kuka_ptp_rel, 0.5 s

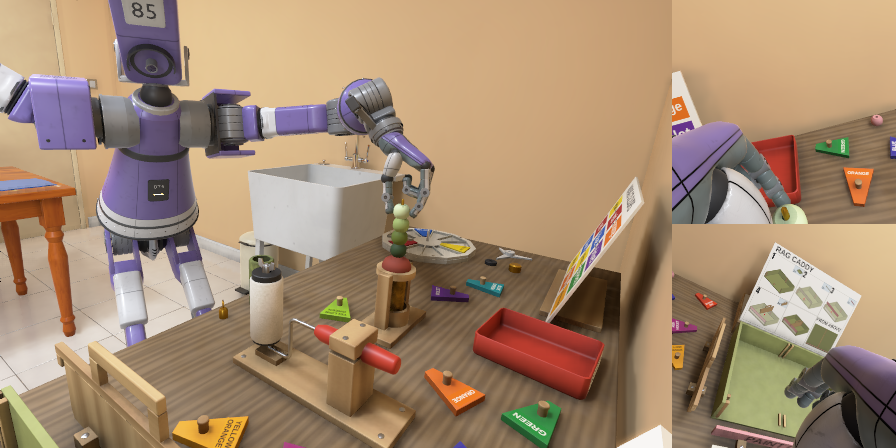R joints 27 122 28 106 109 -67 31, 486 -317 1144, 0 0 -100, 100 0 0, 96, tips 15 -12 123, 21 106 124, 4 106 125, -13 107 122. L joints 133 54 -93 85 69 -66 72, 672 293 990, 15 -27 -95, -86 -51 1, 16, tips 14 -25 124, 15 -68 125, 6 -43 68, -10 -41 60. Torso joints 336. Base. Camera 1154 -179 1144, -79 54 -27, 55 83 5

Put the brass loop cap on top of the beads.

L: PTP_REL {A1 3.75, A2 -1.07, A3 2.60, A4 2.71, A5 1.68, A6 -6.37, A7 -1.16}
L: GRIP(18.3)
L: SET_thumb({thumb_x 0.0, thumb_y 1.5, thumb_z 0.1})
L: SET_index({index_x -0.1, index_y -1.7, index_z 0.2})
L: SET_middle({middle_x 0.0, middle_y 0.6, middle_z 4.2})
L: SET_ring({ring_x 0.0, ring_y 1.0, ring_z 3.6})
